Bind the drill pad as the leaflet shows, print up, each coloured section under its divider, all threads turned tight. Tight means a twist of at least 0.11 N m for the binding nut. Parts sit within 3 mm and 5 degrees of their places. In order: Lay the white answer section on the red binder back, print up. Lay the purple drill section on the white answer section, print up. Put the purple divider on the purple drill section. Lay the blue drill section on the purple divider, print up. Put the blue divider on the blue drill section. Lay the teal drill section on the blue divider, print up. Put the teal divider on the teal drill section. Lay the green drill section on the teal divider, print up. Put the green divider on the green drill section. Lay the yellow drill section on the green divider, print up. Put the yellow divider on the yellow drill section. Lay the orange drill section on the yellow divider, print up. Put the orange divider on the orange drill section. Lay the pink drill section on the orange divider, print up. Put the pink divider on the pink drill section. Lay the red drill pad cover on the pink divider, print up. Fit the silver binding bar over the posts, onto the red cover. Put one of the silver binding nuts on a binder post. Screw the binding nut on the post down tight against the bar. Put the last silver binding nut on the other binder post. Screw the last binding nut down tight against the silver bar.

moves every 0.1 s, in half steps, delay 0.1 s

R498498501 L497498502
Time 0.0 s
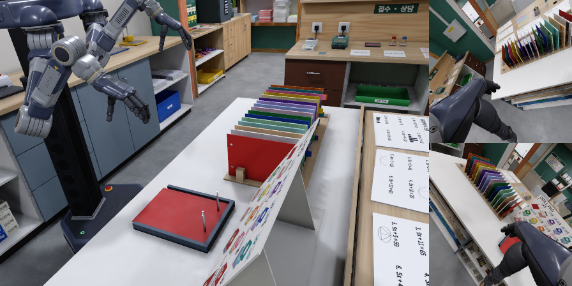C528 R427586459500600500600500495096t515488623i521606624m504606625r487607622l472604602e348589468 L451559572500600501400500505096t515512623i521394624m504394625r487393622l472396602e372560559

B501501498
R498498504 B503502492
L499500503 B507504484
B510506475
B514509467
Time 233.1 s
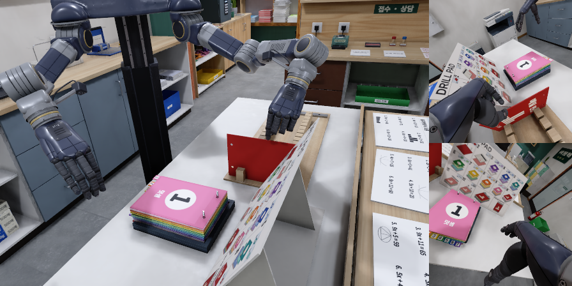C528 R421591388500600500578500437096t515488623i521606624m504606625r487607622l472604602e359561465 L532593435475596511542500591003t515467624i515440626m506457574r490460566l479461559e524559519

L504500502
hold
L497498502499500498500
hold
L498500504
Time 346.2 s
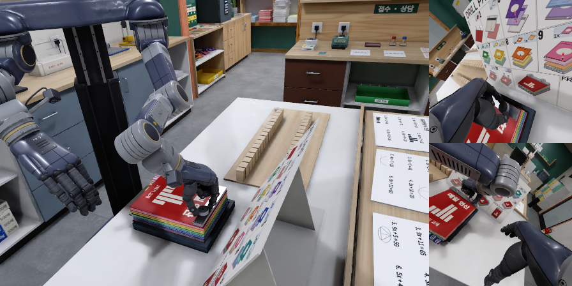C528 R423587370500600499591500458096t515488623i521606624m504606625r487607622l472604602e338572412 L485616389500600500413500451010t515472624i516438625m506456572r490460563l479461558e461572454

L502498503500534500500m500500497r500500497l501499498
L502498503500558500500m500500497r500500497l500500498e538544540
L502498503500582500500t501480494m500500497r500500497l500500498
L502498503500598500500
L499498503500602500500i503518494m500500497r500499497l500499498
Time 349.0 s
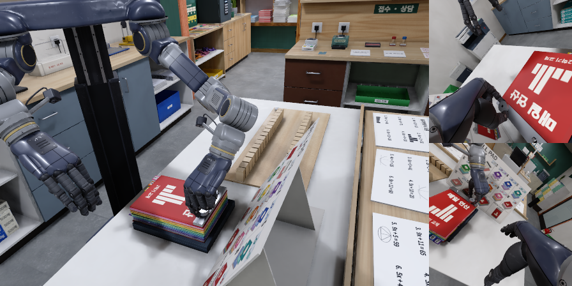C528 R423587370500600499591500458096t515488623i521606624m504606625r487607622l472604602e338572412 L485616389501600499573500569010t515470624i516436625m507455563r490457556l478458551e491579479

L499498505501496502500t501491498i501511497
L500498507503490501500t500499500i499500500
L500498507503472501500t500501500i500498500
L499500505501450502500t501503500i501498500
L500500504500424500500t501504500i501498500
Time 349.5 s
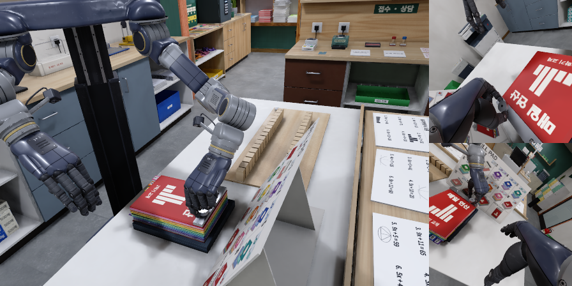C528 R423587370500600499591500458096t515488623i521606624m504606625r487607622l472604602e338572412 L485616389500600500562500579012t514471624i515433626m507455563r490457556l478458551e491583483

L501500502500406500500
L500498500500398500500t500502500
L498498501500396500500i500500499
L498498501500396500500
L498498501500396500500e471504466
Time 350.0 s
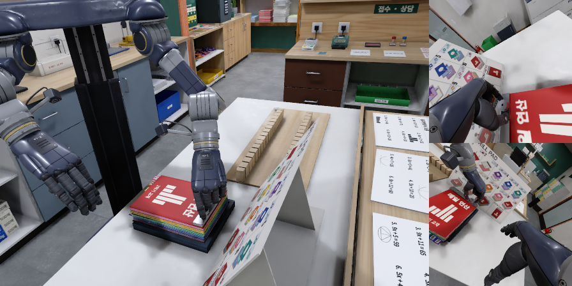C528 R423587370500600499591500458096t515488623i521606624m504606625r487607622l472604602e338572412 L485616389500600500478500597017t515475624i516431625m507455563r490457556l478458551e484592488

L498498501500396500500
L500498500500396500500i499500500m500501505r500502504l501502502
L498498501502396499500m500501506l501503503
L498500501502396499500t500501500m500500506r500502507l500501504e457458419
L498498501502396499500m500500506r500500504l500501503
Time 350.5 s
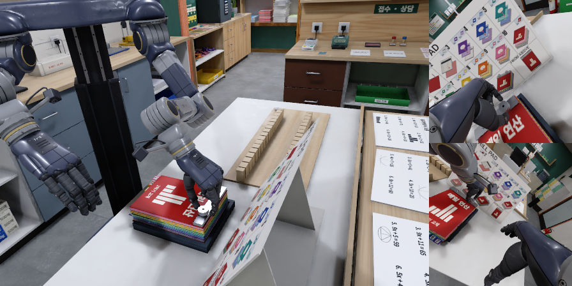C528 R423587370500600499591500458096t515488623i521606624m504606625r487607622l472604602e338572412 L485616389499600499407500537017t515475624i515430625m507456568r490459559l479461554e474588472

L498498504502396499500m500500505r500500502
L496498505503406501500m500501503r500500502l500500502
L498498504501418502500m500500502
L498498504500442500500r500500502l501500502
L498498504r500500502l501500502
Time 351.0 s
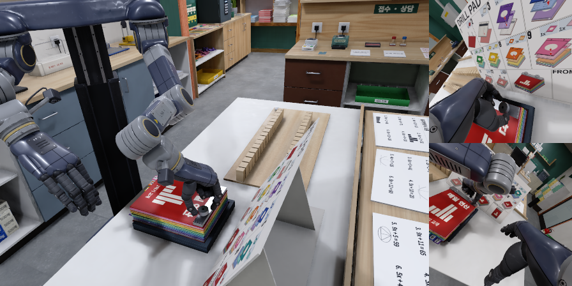C528 R423587370500600499591500458096t515488623i521606624m504606625r487607622l472604602e338572412 L485616389500600500412500453018t515476624i515430625m507457573r490459564l478461557e461572454

L499498503500494500500
L499498503500500500500l500500501
Ll500500501
Lt501495500i500504500
hold
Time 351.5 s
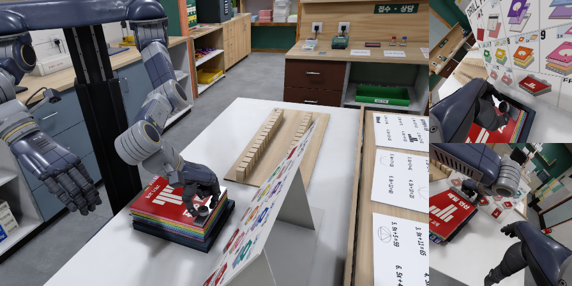C528 R423587370500600499591500458096t515488623i521606624m504606625r487607622l472604602e338572412 L485616389500600500414500448017t515476624i515430625m507456574r490459566l479461559e461571453

Lt500495500i500504500
Lt500501500i500504500
Li500504500
Lt500499500i499500500
Lt501490498i501505498m500500499r500500499l500500499
Lt501485496i501509497m500500497r500500497l501500497
L502498503500516500500t501489497i501507498
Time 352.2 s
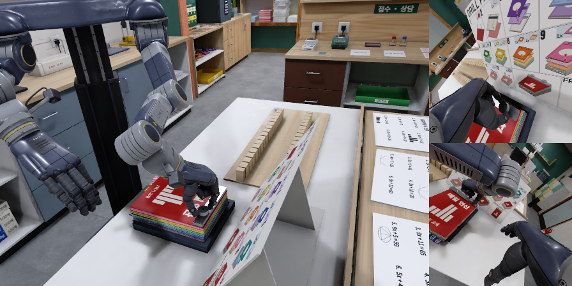C528 R423587370500600499591500458096t515488623i521606624m504606625r487607622l472604602e338572412 L485616389500600500414500448012t515473624i515436625m507456573r490459565l479461559e461571453

L502498503500540500500i501508498m500500497r500500497l501499497
L502498503500568500500t501490498i501509498m500500497r500500497l501500498e545552548
L504498502500592500500t501488497i502511497m500500497l500500498
L502498503500606500500t501485496i502513496m500500497r500500497l500500498
L501498502498610501500t501483495i502514495m500500497l500500498
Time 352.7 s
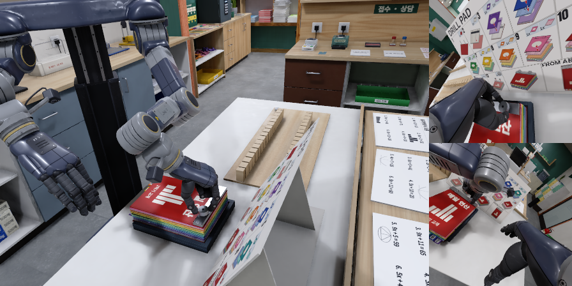C528 R423587370500600499591499459096t515488623i521606624m504606625r487607622l472604602e338572412 L485616389500600501400500503011t515472624i515437625m507456568r490459561l479461555e472585468

L498498501498610501500t501481495i502516495m500500497r500499497l500499498e549540580
L498498501499608498500t501480494i503517494m500500497l500499498
L497498502500610500500t501481494m500500497
L497498502500610500500t501484495i503517494m500499498r499499498l500499499e538504552
L497498502498608501500t501483494i503519493l500499499
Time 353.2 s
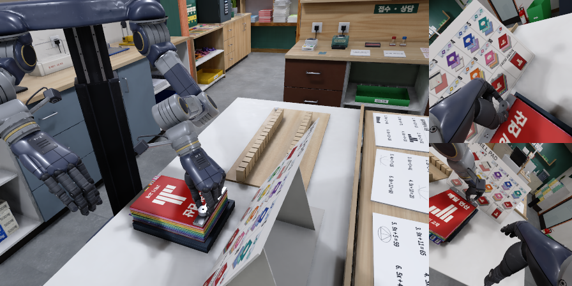C528 R423587370500600499591500459096t515488623i521606624m504606625r487607622l472604602e338572412 L485616389500600501451499587009t515470624i515436625m507456564r490459557l479459552e484592486

L498498504498606501500
L496498505501604502500
L496498505501600502500
L495498503499578503500t502485495r500499500
L496496505499538503500
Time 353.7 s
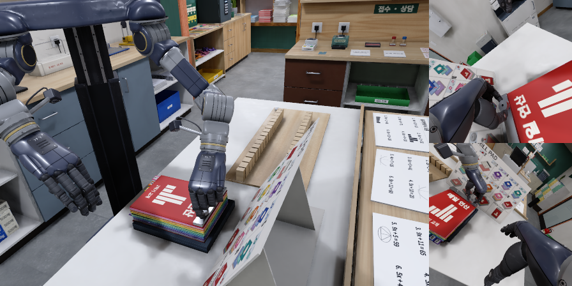C528 R423587370500600499591500458096t515488623i521606624m504606625r487607622l472604602e338572412 L485616389501600500542500591009t514469623i515435625m507455563r490458556l478458551e491585485

hold
hold
L498498504500500500500
hold
hold
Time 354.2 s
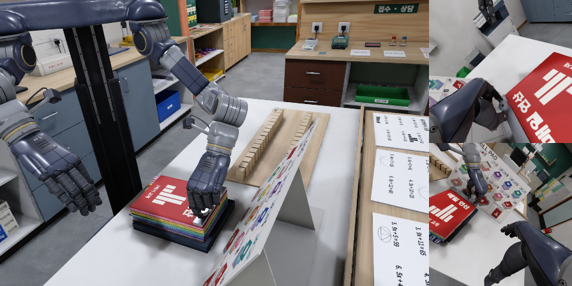C528 R423587370500600499591500458096t515488623i521606624m504606625r487607622l472604602e338572412 L485616389500600498551502586009t515469624i515435625m507455563r490457556l478458551e491584485

hold
L499498503500500500500
hold
hold
hold
L499498503500500500500
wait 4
L496498505503498501500t501491498i502511497
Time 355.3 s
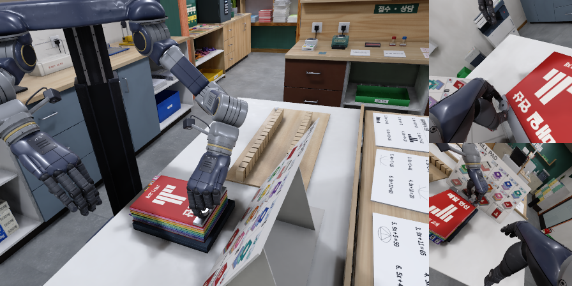C528 R423587370500600499591500458096t515488623i521606624m504606625r487607622l472604602e338572412 L485616388500600498551502586009t515469624i515436625m507455563r490457556l478458551e491584485

L494498506506494503500t500499500i500501500
L496498505507482508500t500501500i500499500
L499500505506468510500t501502500i500498500
L500500504505452516500t501503500i500497500
L504500502506440522500t500503500
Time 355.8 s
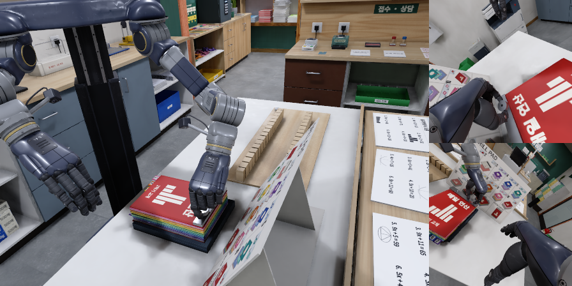C528 R423587370500600499591500458096t515488623i521606624m504606625r487607622l472604602e338572412 L485616389492600502529500596014t515472624i515431625m507455563r490457556l478458551e490587486

L504500502504434526500t500503500
L504500502501434525500
L503500505497434523500t500502500m500501504r500501502l500501503e480530526
L503498505494432522500t500502500m500501506r500502506
L500500507491434524500i500499500m499500506r500501505l501502506
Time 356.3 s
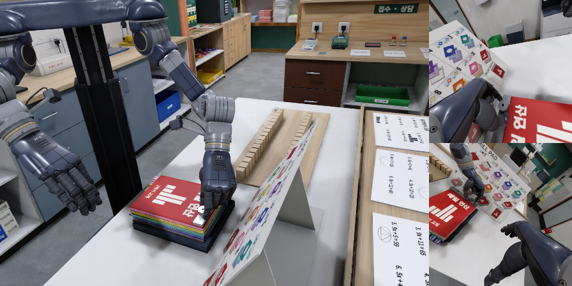C528 R423587370500600499591500458096t515488623i521606624m504606625r487607622l472604602e338572412 L485617389471595490467500595017t515475624i515430625m507456567r490459559l478459553e484595493

L500500507488434523500m499500506
L501502509486434520500t500501501m500500502r500500502l500500503
L498500508483434519500m500500502r500500502l500500502
L495502508481434516500m500500502r500500502l500500502
L495502508479434512500r500500502
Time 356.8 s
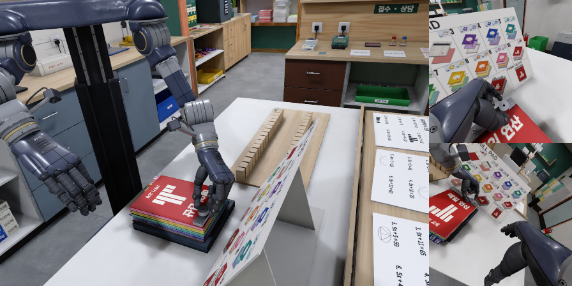C528 R423587370500600499591500458096t515488623i521606624m504606625r487607622l472604602e338572412 L486617390470585457418500558019t514477625i515429625m506456572r490459563l478461558e470606499

L493502509478436510500m500500502e457520509
L492500507480442509500m500500502r500501501
L495500503489464504500r500501501
hold
L501500502500498500500r500500501
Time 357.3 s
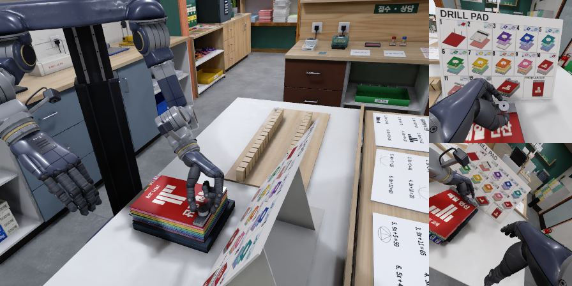C528 R423587370500600499591500458096t515488623i521606624m504606625r487607622l472604602e338572412 L485617390487577437402500521019t514477625i515429625m506457574r490460565l478461559e463609501

hold
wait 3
L500498500
hold
hold
hold
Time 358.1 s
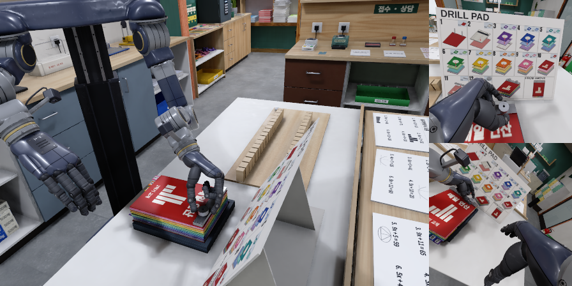C528 R423587370500600499591500458096t515488623i521606624m504606625r487607622l472604602e338572412 L485617390486577437402500521019t514477625i515429625m506457574r490460566l478461559e463609501

Lt500493500i500505500
hold
Lt500493500i500506500
Lt500499499i500506500
L501500502t501500499i501506500
Lt501491498i501507498
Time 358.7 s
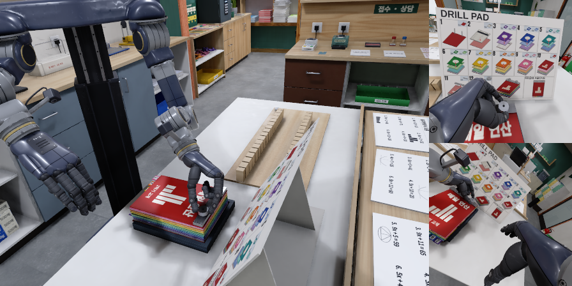C528 R423587370500600499591500458096t515488623i521606624m504606625r487607622l472604602e338572412 L485617390486577437402500521012t515473625i515436626m506456574r490460566l478461559e463609501

Lt502477493i503517493m500500497r500500498l501500498
Lt504465487i505527488r500500497
L501498502500504500500t504463485i506530486m500500497r500500497l501500497
L501498502500510500500t504465485m500500497r500500497
L503498501500520500500m500500497r500500497l500500498
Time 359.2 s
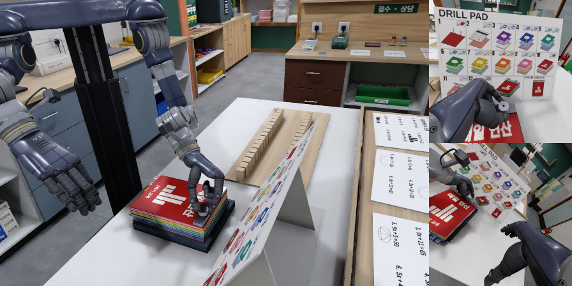C528 R423587370500600499591500458096t515488623i521606624m504606625r487607622l472604602e338572412 L485617390484577438403500524009t515470625i515437625m507456571r490460563l479460556e463609501

L504498500499528498500m500500497r500500497l500500498
L504498500499532498500m500500497r500500497l500499498
L504498500500534500500
L504498500500534500500m500500497r500499497l500499498
L504498500498534501500
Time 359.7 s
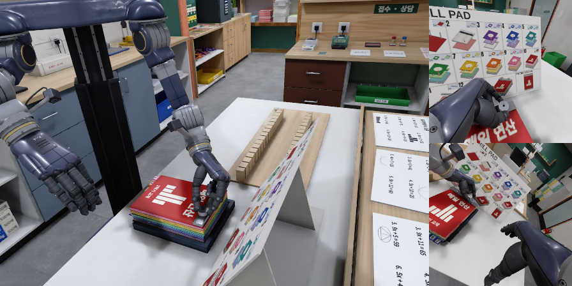C528 R423587370500600499591500458096t515488623i521606624m504606625r487607622l472604602e338572412 L485617390467577445414500551009t517470625i515437625m507456566r490460559l479459553e466609504

L503498498498534501500m500500497l500499498
L502498499500534500500
L502498499500534500500t501465485m500499498r500499499l500499499
L501498497500534500500e542480492
L501498497500534500500
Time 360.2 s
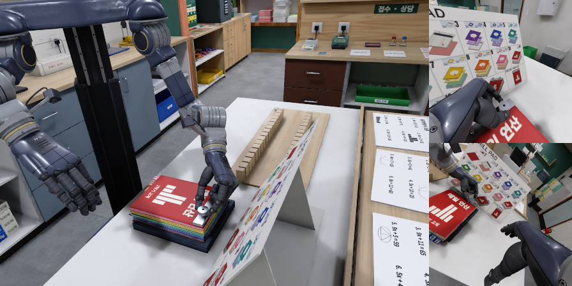C528 R423587370500600499591500458096t515488623i521606624m504606625r487607622l472604602e338572412 L486617390452577458434500575009t518471625i515437625m507455563r490458556l478458551e474605503

L502498499500534500500t499465484r499499499
L500496500500526500500
hold
hold
hold
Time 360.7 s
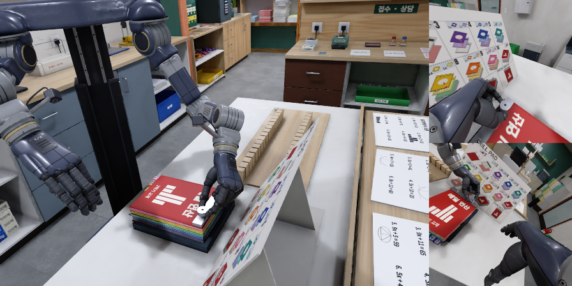C528 R423587370500600499591500458096t515488623i521606624m504606625r487607622l472604602e339572412 L486617390445577467448500585007t514469624i515437625m507455563r490458556l478458551e479602501

Lt501483495i503516495
Lt500501500i500501500
Lt500502500i500499500
Lt500502500i500498500
Lt500503500i500497500
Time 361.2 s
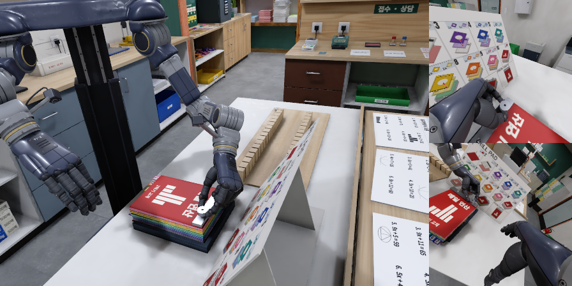C528 R423587370500600499591500458096t515488623i521606624m504606625r487607622l472604602e338572412 L486617389445577467448500585012t514472624i515434625m507455563r490458556l478458551e479602501

Lt500509500i500492500m500500502r500501502l500501501
Lt501508500i500492500m500501507r501503503l501502505
Lt501505500i500496500m500502507r500501506l500501503
Lt501501500m500501507r500501504l501501505
Li500501500m499500505l501501504
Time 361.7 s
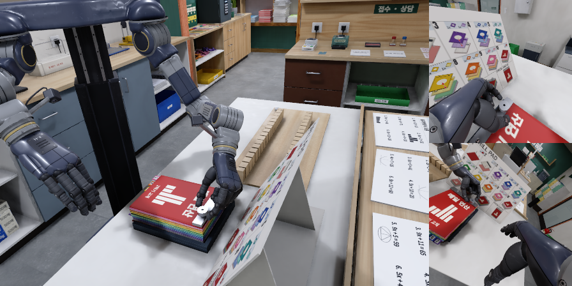C528 R423587370500600499591500458096t515488623i521606624m504606625r487607622l472604602e338572412 L486617389445577467448500585022t515479624i515427625m507457570r490460561l478460555e479602501

Lr500500502
Lt500499500m500500502r500500502l500501502
L498492501r500500502
L498482501r500500502l500500501
L499472503r500500502
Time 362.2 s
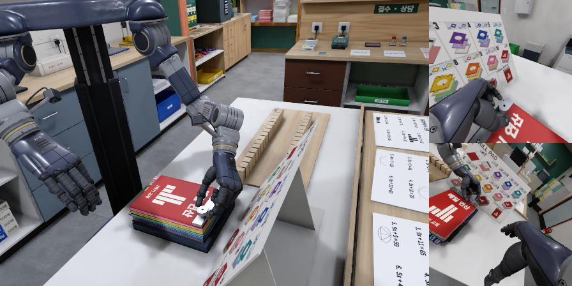C528 R423587370500600499591500458096t515488623i521606624m504606625r487607622l472604602e338572412 L486615389445577467448500585021t515479624i515427625m507457574r490460564l478461559e480601501

L499468503
L502472508
L506480515500498500500
L513488530500494500500
L517496545502490499500
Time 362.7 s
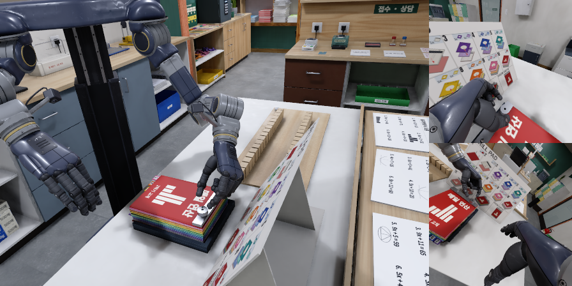C528 R423587370500600499591500458096t515488623i521606624m504606625r487607622l472604602e338572412 L487609393446577466446500584021t515479624i515427625m507457574r490460565l478461559e480601502

L526498564506482499500
L537498583508474498500
L544498599510468497500
L549498615511460496500e453526553
L552498625513454495500
